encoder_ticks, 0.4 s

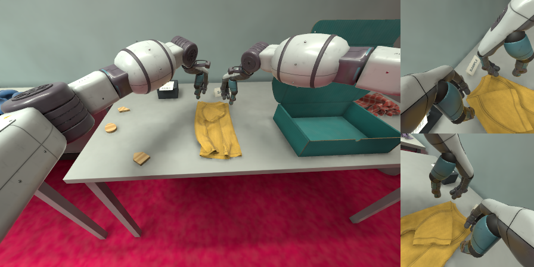R joints 130 41 -103 79 80 -49 29, 941 -213 88, -3 1 -100, 96 27 -2, 36, tips 21 30 153, 30 86 155, 6 86 154. L joints 117 13 -78 60 67 -61 21, 985 -74 104, -1 0 -100, -89 46 1, 36, tips 21 -30 153, 30 -86 154, 6 -86 155. Torso joints 332. Base. Head -5 42. Camera 248 -8 489, 74 -7 -67, -9 -100 0
3523,2518,878,2951,2962,1486,2374,36,21,30,153,30,86,155,6,86,154,3377,2201,1163,2735,2806,1351,2284,36,21,-30,153,30,-86,154,6,-86,155,332,0,0,2048,1990,2526

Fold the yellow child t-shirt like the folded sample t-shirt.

3481,2446,892,2808,2991,1507,2309,36,21,30,153,30,85,155,6,86,154,3358,2143,1163,2611,2817,1396,2214,36,21,-29,153,30,-86,154,6,-86,155,335,0,0,2048,1989,2525
